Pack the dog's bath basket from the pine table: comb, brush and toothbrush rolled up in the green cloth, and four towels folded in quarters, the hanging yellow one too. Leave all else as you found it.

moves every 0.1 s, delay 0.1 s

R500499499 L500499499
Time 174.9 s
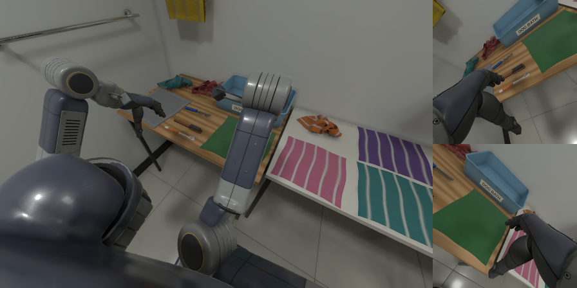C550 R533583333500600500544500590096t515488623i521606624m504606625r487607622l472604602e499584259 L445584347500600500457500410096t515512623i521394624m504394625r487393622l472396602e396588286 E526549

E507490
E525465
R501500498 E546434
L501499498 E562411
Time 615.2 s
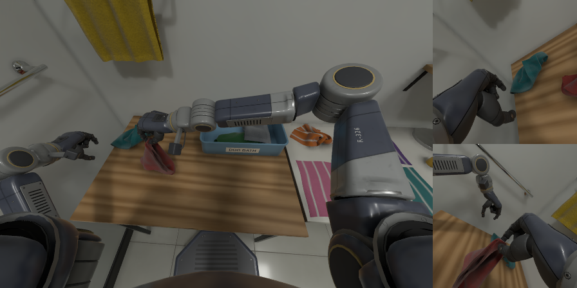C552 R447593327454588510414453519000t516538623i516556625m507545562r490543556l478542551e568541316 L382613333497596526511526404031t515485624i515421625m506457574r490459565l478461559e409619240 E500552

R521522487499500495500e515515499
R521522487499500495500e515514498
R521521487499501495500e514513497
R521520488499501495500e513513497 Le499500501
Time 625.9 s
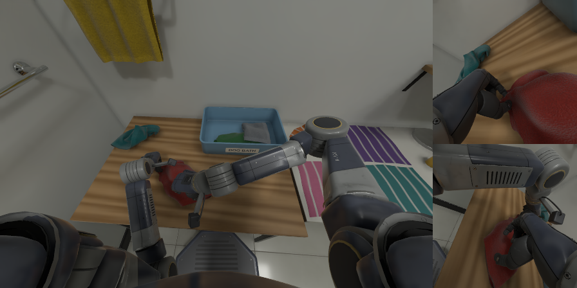C552 R475630295495600502406495535029t515517624i515577625m506544574r490540566l479539560e575572314 L438647331499600504525504403000t516463623i516443624m506455562r490457556l478458551e463630237 E500552

L501502500t500491497i501509497
hold
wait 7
R501498499500502500500 L500497499
R502496500500504500500 L499492500501501500500
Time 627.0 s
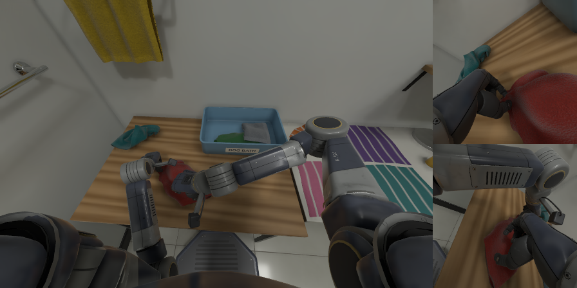C552 R475630295495600502407495535029t515517624i515577625m506544574r490540566l479539560e575572314 L438647331499600504525504403000t516463623i516443624m506455562r490457556l478458551e464630237 E500552

R503496500500504500500 L498488501502501500500
R503496500500505500500 L498486501502501500500
R502496500500505500500 L497485501502501501500
R501496500501505500500 L497484501
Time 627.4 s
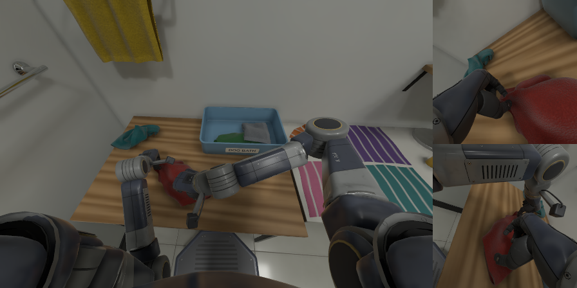C552 R476628295495600502409495542029t515517624i515577625m506544574r490540566l479539560e575573314 L437642332498600506524506403000t516462623i516443624m506455562r490457556l478458551e458631237 E500552

R500496500501505500500 L496482501503501500500e464501504
R500495501500507501500t500499500 L494480502504502500500e466500504
R500495502500508501500 L491478502504502501500e463497506
R500495503501508501500 L491475504505502501500e460494508
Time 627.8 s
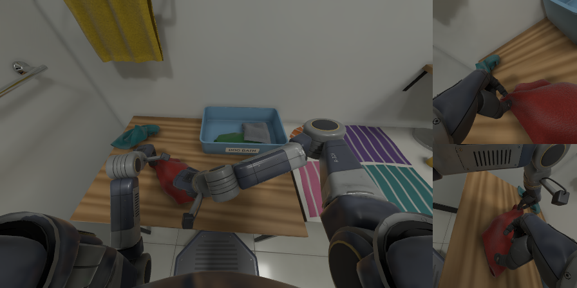C552 R476626296495600503414494550029t515516624i515577625m506544574r490540566l479539560e574574314 L435634333498599510522511403000t516462623i516443624m506455562r490457556l478458551e444631239 E500552

R500496504501508501500 L488474505505502501500
R500496504501507500500i500501500 L486473505505502501500
R500496505501507500500e494498502 L485474504505502501500
R501496505501508501500 L485475504505502501500
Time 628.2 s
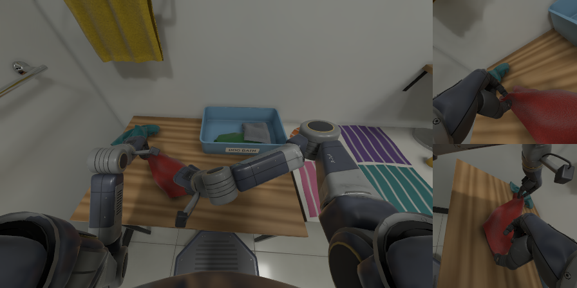C552 R476624298494600505420493560030t515516624i515578625m506544574r490540566l479539560e572576314 L429622336496598518519518403000t516462623i516443624m506455562r490457556l478458551e428628243 E500552

R501497506501508501500 L486478504504502501500
R500498506501508501500t500499500 L486481503504502501500
R499499507500508500500 L485484502504501500500
R499500507500508500500 L485486502504501500500
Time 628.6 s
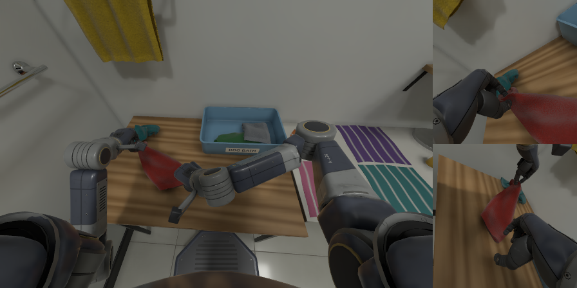C552 R476623301493600506428491569030t515515624i515578625m506544574r490540566l479539560e570576314 L423613338496597524516524404000t516462623i516443624m506455562r490457556l478458551e418624246 E500552

R497500508501508500500 L485487502504502501500
R495500509501509501500i500501500 L484488501504502501500
R494500510501509501500 L483489501504501500500
R494499511501508500500t500499500e488499502 L483490501504502500500e491495496
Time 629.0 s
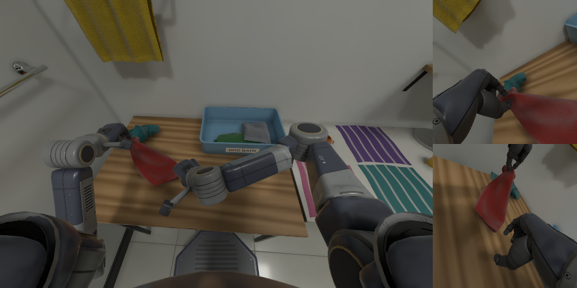C552 R474624305494600507438490578031t515515624i515579625m506544574r490540566l479539560e566578315 L415608339496596529513529405000t516462623i516443624m506455562r490457556l478458551e415622246 E500552

R493499512501508500500e487498502 L483491500504502501500e491495495
R493499511500508501500e488500501 L483493500503501501500e495497495
R496500506500505501500 L490496499502501500500e498498498
hold
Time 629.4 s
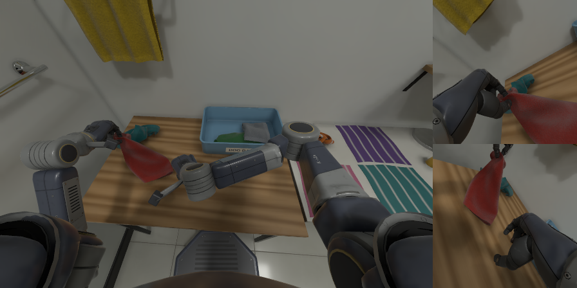C552 R471624310494599508448490585032t515514624i515579625m506544574r490540566l479539560e561578315 L408605340496594534511534407000t516462623i516443624m506455562r490457556l478458551e412621244 E500552

hold
R501499499
hold
hold
hold
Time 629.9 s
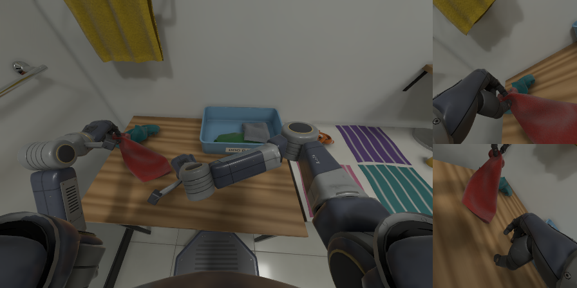C552 R471624310494599509448490585032t515514624i515579625m506544574r490540566l479539560e560578315 L408605340496594534511534407000t516462623i516443624m506455562r490457556l478458551e411621243 E500552

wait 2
R503496500502498501500 L504488500503503501500
R505493501503496502500 L508477501506506501500
R506492501504496502500 L509473502507507500500
R506492501504496503500 L509473502507508500500
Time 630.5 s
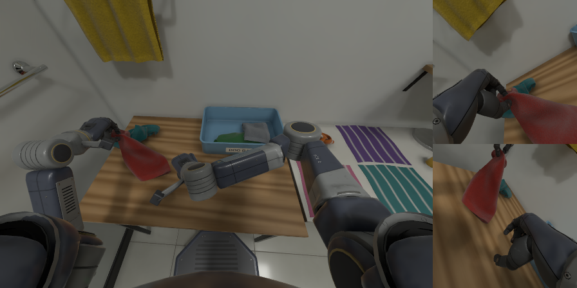C552 R472622311492599511446487583032t515514624i515579625m506544574r490540566l479539560e563578315 L409600340497592538506538408000t516462623i516443624m506455562r490457556l478458551e410620244 E500552

R506493502504495503500 L509474501507508500500
R505493502504495503500 L509476501507507500500
R505493502504495503500 L509478501507507500500
R506493502503496503500 L509478500507508500500e492494501
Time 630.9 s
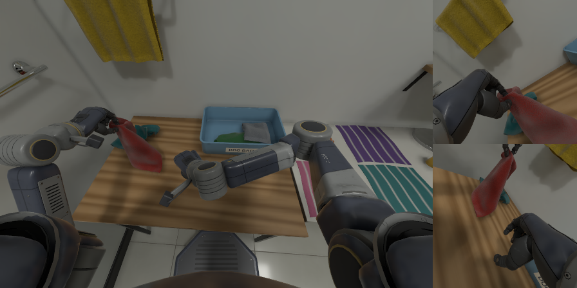C552 R474619312487598516441479578032t515514624i515579625m506544574r490540566l479539560e569576315 L413589342502588547496548412000t516461623i516443624m506455562r490457556l478458551e405616246 E500552

R506493502503496503500 L509479500507508499500e492493501
R505494502504495504500 L508480500506508498500
R505494502504495504500 L509481500506508498500
R505494502504496504500 L509481500505507499500
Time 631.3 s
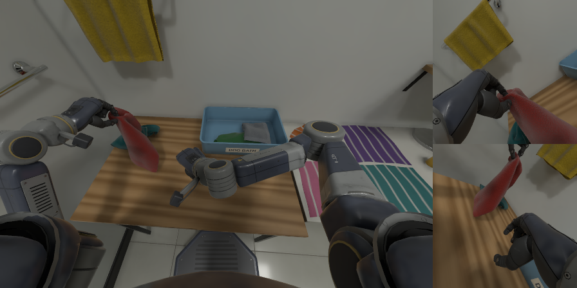C552 R475616314481596520437472572032t515514624i515579625m506544574r490540566l479539560e576576313 L417580343509583555487556418000t516461623i516443624m506455562r490457556l478458551e402614247 E500552

R505494503504496504500e516496495 L509482500505507499500
R505494503504495504500 L509482500506508498500
R505494504504495504500 L509483500506508498500
R505494504504496504500 L509484500505508499500
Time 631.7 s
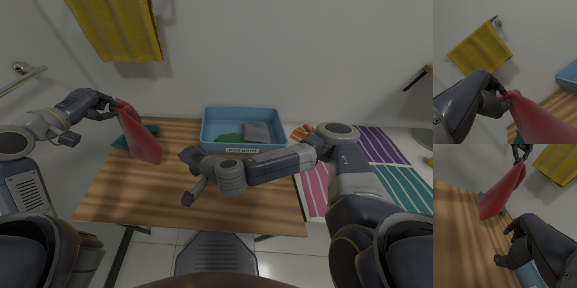C552 R477614316475594525434465566032t515514624i515579625m506544574r490540566l479539560e583575311 L421572343518578560479563425000t516461623i516443624m506455562r490457556l478458551e400612249 E500552

R504495504504496504500 L509485500505508499500
R504496503504496504500 L509487499505507498500
R503497502502497502500 L506492499504504499500
hold
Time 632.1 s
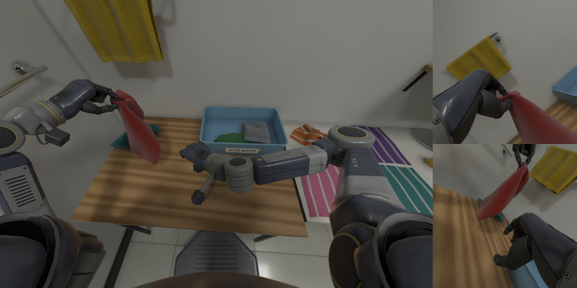C552 R478612318468590528432457559032t515514624i515579625m506544574r490540566l479539560e590575307 L425566344526573563472569433000t516461623i516443624m506455562r490457556l478458551e399610251 E500552

hold
L500499499
hold
hold
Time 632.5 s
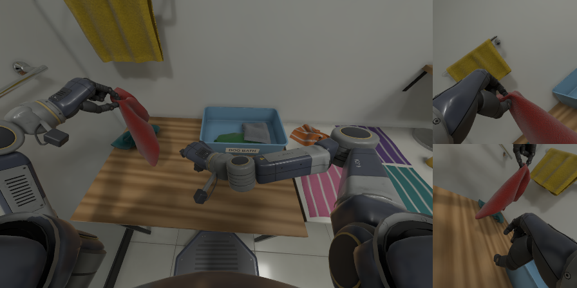C552 R478611318467590528431457558032t515514624i515579625m506544574r490540566l479539560e591575307 L425565344527572564471570434000t516461623i516443624m506455562r490457556l478458551e399611252 E500552

hold
hold
hold
hold
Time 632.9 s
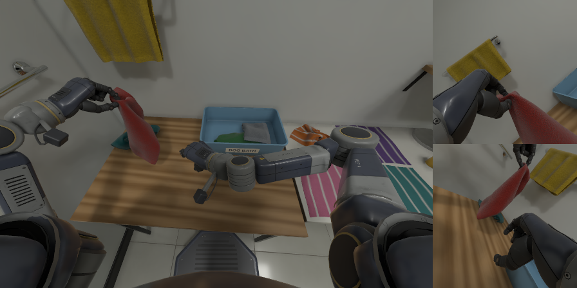C552 R478611318467590528431457558032t515514624i515579625m506544574r490540566l479539560e591575307 L425565344527572564471570434000t516461623i516443624m506455562r490457556l478458551e399610252 E500552

R501499499
hold
hold
hold
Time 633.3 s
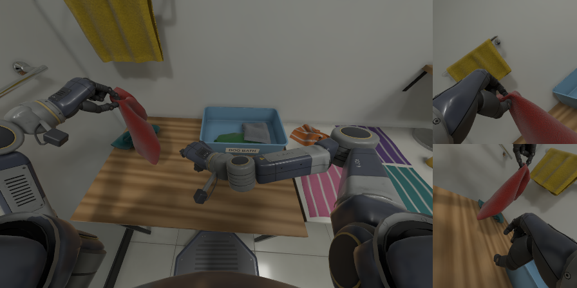C552 R478611318467590528431457558032t515514624i515579625m506544574r490540566l479539560e591575307 L425565344527572564471570434000t516461623i516443624m506455562r490457556l478458551e399610252 E500552

hold
hold
hold
hold
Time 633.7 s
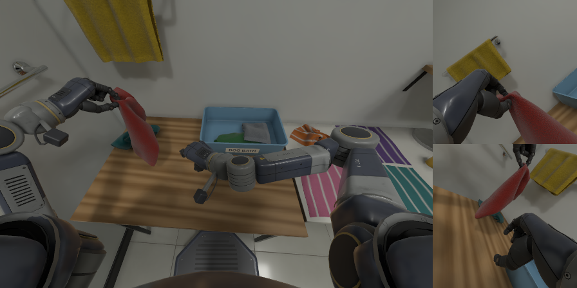C552 R478611318467590528431457558032t515514624i515579625m506544574r490540566l479539560e591575307 L425565344527572564471570434000t516461623i516443624m506455562r490457556l478458551e399610252 E500552

hold
hold
hold
hold
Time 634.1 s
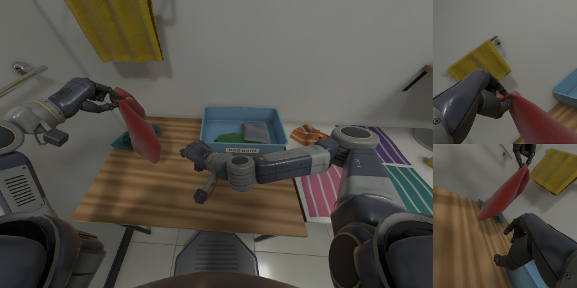C552 R478611318467590528431457558032t515514624i515579625m506544574r490540566l479539560e591575307 L425565344527572564471570434000t516461623i516443624m506455562r490457556l478458551e399610252 E500552

hold
hold
hold
hold
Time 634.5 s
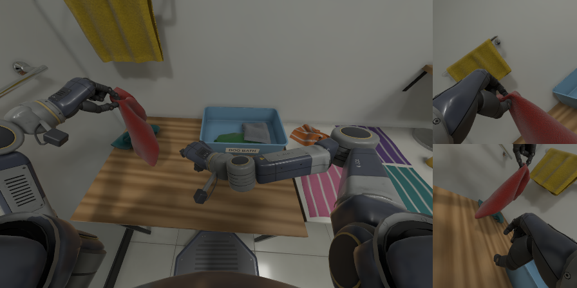C552 R478611318467590528431457558032t515514624i515579625m506544574r490540566l479539560e591575307 L425565344527572564471570434000t516461623i516443624m506455562r490457556l478458551e399610252 E500552

hold
hold
hold
hold
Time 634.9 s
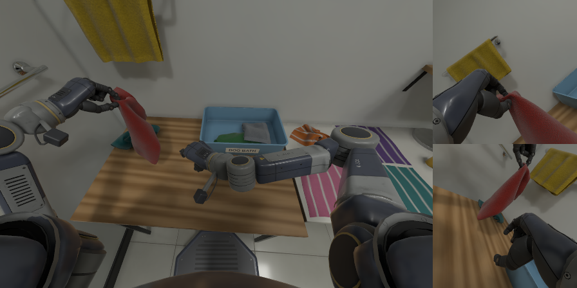C552 R478611318467590528431457558032t515514624i515579625m506544574r490540566l479539560e591575307 L425565344527572564471570434000t516461623i516443624m506455562r490457556l478458551e399610252 E500552

hold
hold
hold
hold
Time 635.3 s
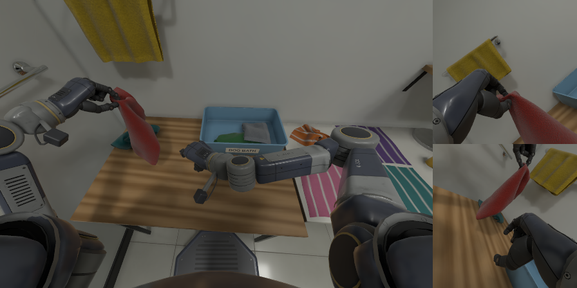C552 R478611318467590528431457558032t515514624i515579625m506544574r490540566l479539560e591575307 L425565344527572564471570434000t516461623i516443624m506455562r490457556l478458551e399610252 E500552

hold
hold
hold
hold
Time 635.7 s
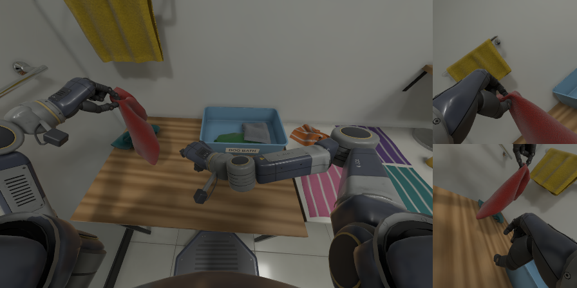C552 R478611318467590528431457558032t515514624i515579625m506544574r490540566l479539560e591575307 L425565344527572564471570434000t516461623i516443624m506455562r490457556l478458551e399610252 E500552

hold
hold
hold
hold
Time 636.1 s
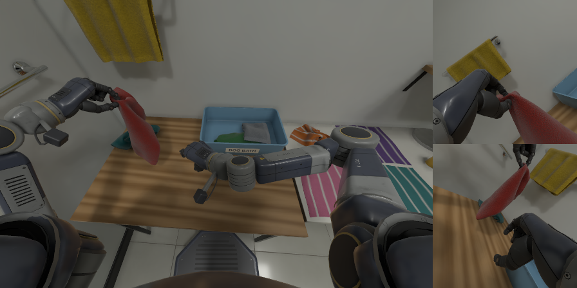C552 R478611318467590528431457558032t515514624i515579625m506544574r490540566l479539560e591575307 L425565344527572564471570434000t516461623i516443624m506455562r490457556l478458551e399610252 E500552

hold
hold
hold
hold
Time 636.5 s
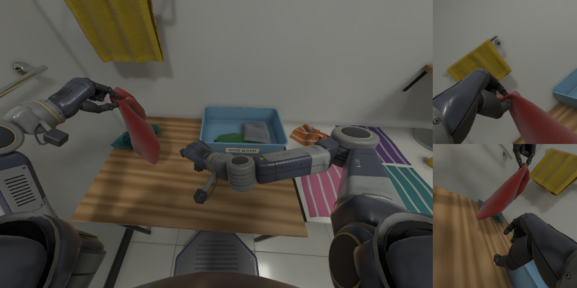C552 R478611318467590528431457558032t515514624i515579625m506544574r490540566l479539560e591575307 L425565344527572564471570434000t516461623i516443624m506455562r490457556l478458551e399610252 E500552

hold
hold
hold
hold
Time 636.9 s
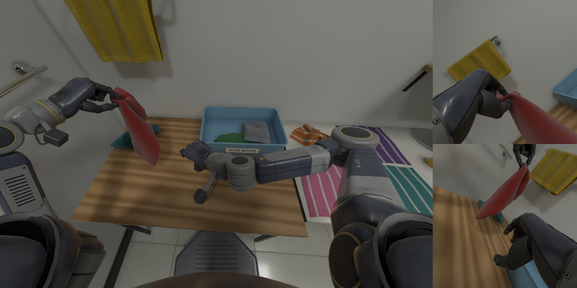C552 R478611318467590528431457558032t515514624i515579625m506544574r490540566l479539560e591575307 L425565344527572564471570434000t516461623i516443624m506455562r490457556l478458551e399610252 E500552

R503497504495501504500i500501500 L503499496500503500500
R505494509489503507500t500499500 L506499493500506500500
R505492511487504508500 L507499492500507500500
R504492510487503508500t500499500i500501500 L506499493500507500500
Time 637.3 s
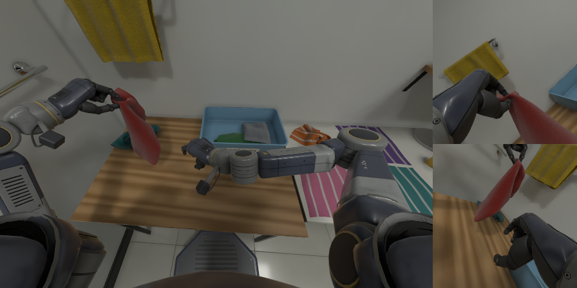C552 R479610321462590520436459565033t515514624i515580625m506544574r490540566l479539560e594574305 L426565342531572562468570436000t516461623i516443624m506455562r490457556l478458551e399610252 E500552

R504493510487503507500t500499500e511489496 L505499493500506500500
R504493511487503507500t500499500i500501500e510490496 L506499493500506500500
R503493510487503508500i500501500e509491496 L506499493500507500500
R504493510487504508500t500499500i500501500 L506499493500507500500
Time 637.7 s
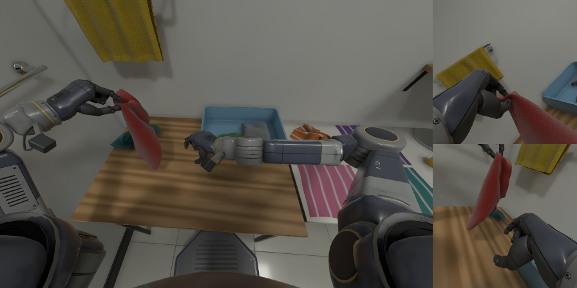C552 R480607325452588504443466575034t515513624i515581625m506544574r490540566l479539560e598571303 L429565339536572559462569439000t516461623i516443624m506455562r490457556l478458551e399610252 E500552

R503494510487504508500i500501500 L506499493500507500500
R502494510487503508500t500499500i500501500 L506499492500507500500
R502494510488503507500 L506499493500506500500e498498499
R502494509488503507500t500498500i500501500 L506499493500506500500e498498499
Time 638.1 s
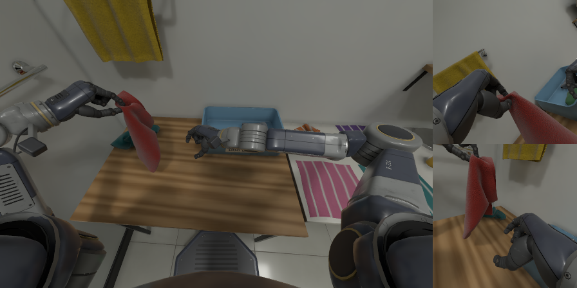C552 R481604329442581489451476584035t515512624i515582625m506544574r490540566l479539560e601567302 L431565336543572555456570444000t516461623i516443624m506455562r490457556l478458551e398610252 E500552

R502495508488502509500 L506499493500507500500e499498501
R502495508490502512500i500501500 L506499493500507500500e499499502
R501495509491502512500i500501500 L506500493500507500500
R500496508490501512500i500501500 L506499493500507500500
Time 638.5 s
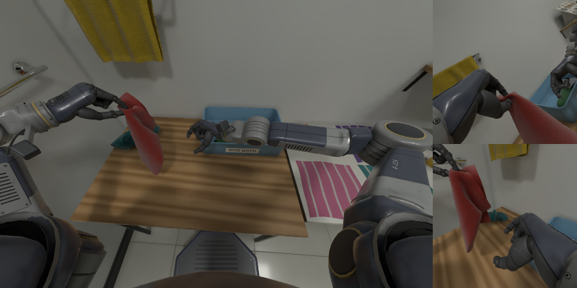C552 R481601333430568479457484589037t515511624i515582625m506544574r490540566l479539560e603564301 L434565334548572550450569448000t516461623i516443624m506455562r490457556l478458551e398609252 E500552

R499495508490502512500i500501500e499495501 L506499493500507500500
R499495509491502512500t500499500i500501500e502523495 L506500493500507500500
R499496508491502512500i500501500 L506499493500507500500
R498496507490502513500t500498500i500501500 L507499493500507500500
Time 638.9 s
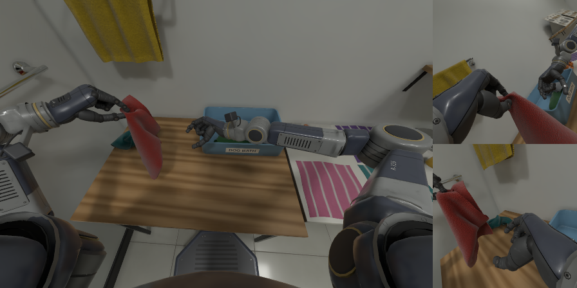C552 R480599337419551472462489592038t515510624i515584625m506544574r490540566l479539560e604566300 L436565331553572545445570454000t516461623i516443624m506455562r490457556l478458551e398609253 E500552

R498496507490501513500t500499500i500501500 L506499493500507500500
R497496507491501512500t500499500i500501500 L506499493500507500500
R496496507491502512500i500501500 L506499493500507500500
R496497506491502511500 L505499493500506500500
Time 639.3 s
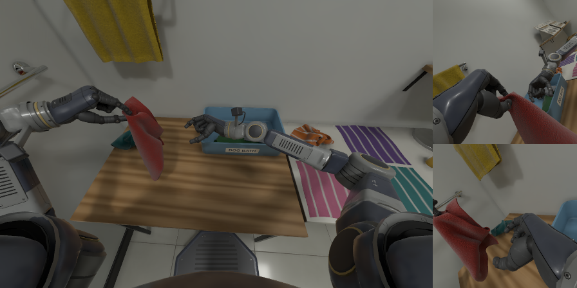C552 R478597341410531468465496594040t515509624i515585625m506544574r490540566l479539560e601587294 L439565328557572539440569460000t517461623i516443624m506455562r490457556l478458551e397608255 E500552

R498498503494501507500 L504499496500504500500
hold
hold
hold
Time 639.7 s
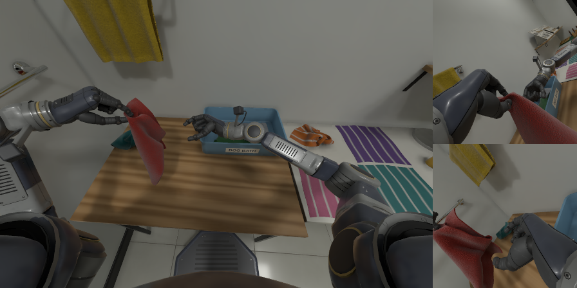C552 R477596342408520467467500594041t515509624i515585625m506544574r490540566l479539560e598596291 L440565327559572536438569463000t517461623i516443624m506455562r490457556l478458551e397608256 E500552

L500499498
hold
R500499499
hold
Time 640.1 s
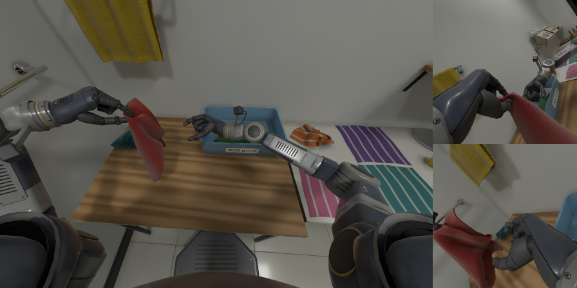C552 R477596342408521467467500594041t515509624i515585625m506544574r490540566l479539560e598596291 L440565327559572536439569463000t517461623i516443624m506455562r490457556l478458551e397608256 E500552

hold
R501499499
hold
hold
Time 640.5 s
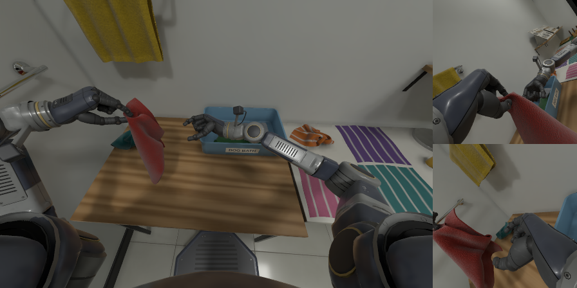C552 R477596342408521467467500594041t515509624i515585625m506544574r490540566l479539560e598595291 L440565327559572536439569463000t517461623i516443624m506455562r490457556l478458551e397608256 E500552

hold
hold
hold
hold
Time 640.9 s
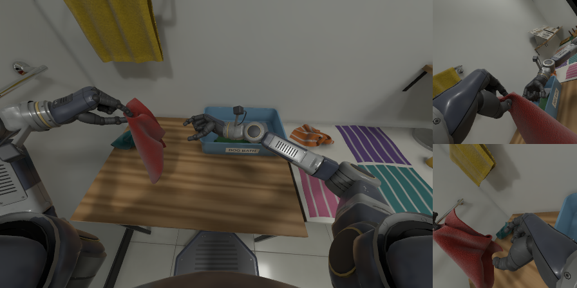C552 R477596342408521467467500594041t515509624i515585625m506544574r490540566l479539560e598595291 L440565327559572536439569463000t517461623i516443624m506455562r490457556l478458551e397608256 E500552

hold
hold
hold
hold
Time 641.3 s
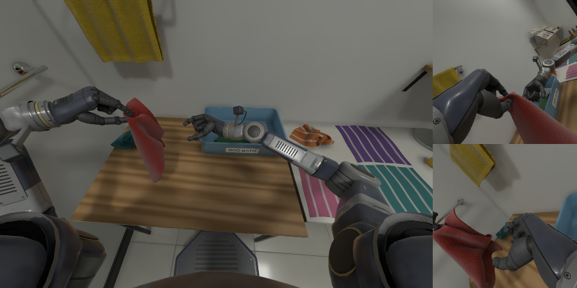C552 R477596342408521467467500594041t515509624i515585625m506544574r490540566l479539560e598595291 L440565327559572536439569463000t517461623i516443624m506455562r490457556l478458551e397608256 E500552

hold
hold
hold
hold
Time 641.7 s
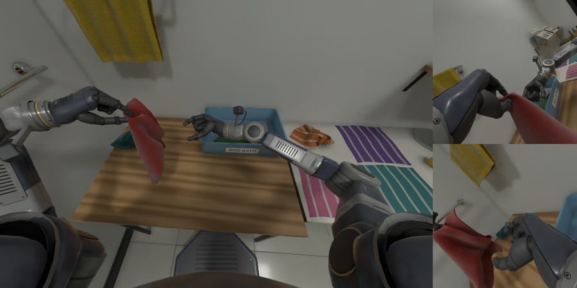C552 R477596342408521467467500594041t515509624i515585625m506544574r490540566l479539560e598595291 L440565327559572536439569463000t517461623i516443624m506455562r490457556l478458551e397608256 E500552

R494500506502494500500i500499500
R487501514503487501500t500505500i500495500m500500499r500500499l500500499
R484502515503484502500t500503500i500497500m499500500r499500500l501500500
R485501513504484502500t500504500i500497500r500500499
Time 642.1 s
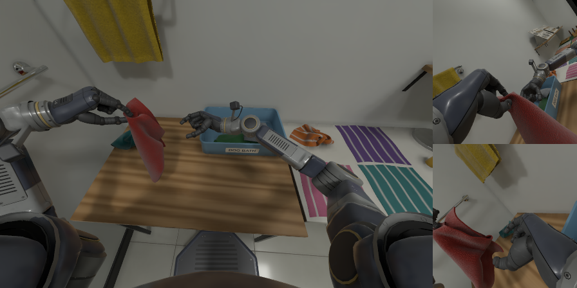C552 R473596346412521457455497589037t515511624i515582625m506544574r490540566l478539559e591599294 L440565327559572536438569463000t517461623i516443624m506455562r490457556l478458551e397608256 E500552

R486500510504485502500t501508500i501493500m500500498r500500498l500500499
R486500508504485502500t500504500i500495500m501500500r500500501l500499500
R486500506504485502500t500503500r500500501l500500501
R486499504504486501500t500503500i500496500m500500501r500500501l500500501
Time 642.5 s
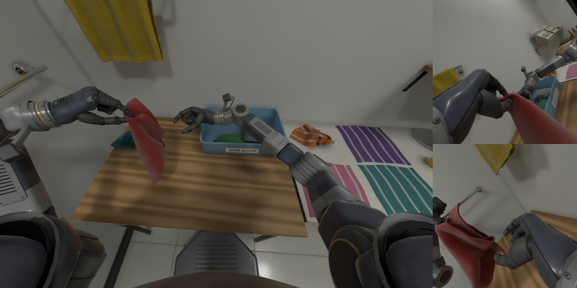C552 R467597350424522438435491576028t515517624i515576625m506544573r490540565l479539559e575599302 L440565327559572536438569463000t517461623i516443624m506455562r490457556l478458551e397608256 E500552

R487499501503487501500t500502500i500499500
R487499499503488501500t500503500i500496500
R486499498503489501500t500501500i499500500
R486499497503490501500t500499500
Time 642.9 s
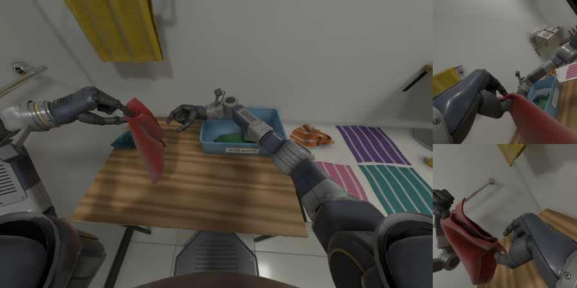C552 R461597350438524425422486561024t515519624i515574625m506544574r490540566l478539560e561592309 L440565327559572536439569463000t517461623i516443624m506455562r490457556l478458551e397608256 E500552

R488499497502490501500t500501500i500499500
R490499496502490501500i500499500
R492498494502494501500
R495499492
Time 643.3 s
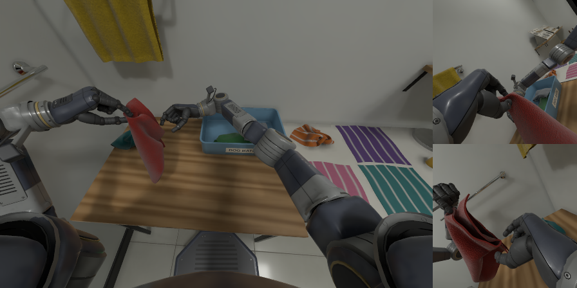C552 R456596348449525418414483548023t515520624i515573625m506543574r490540566l478539560e545583312 L440565327559572536439569463000t517461623i516443624m506455562r490457556l478458551e397608256 E500552

R497500492500500500500 L502499499
R497499491
R497499489e510505500
R498499487
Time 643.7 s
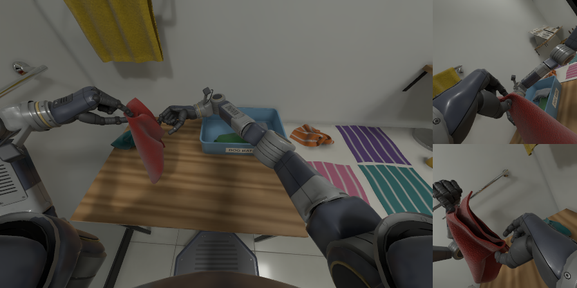C552 R454596345450525417414483547023t515520624i515573625m506543574r490540566l478539560e545585312 L440565327559572536438569463000t517461623i516443624m506455562r490457556l478458551e397608256 E500552

R499499486
R500498486
R501499490
hold
